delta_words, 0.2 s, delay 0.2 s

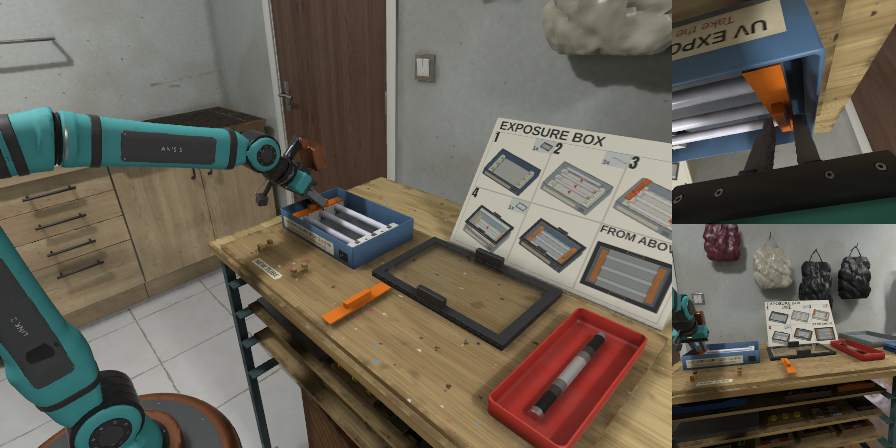R -73 428 975, 53 74 41, -63 2 78, 22. Base. Camera 498, -3 46 89, 100 6 0

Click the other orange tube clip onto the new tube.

R right 9 up 28 near 39 B500500500
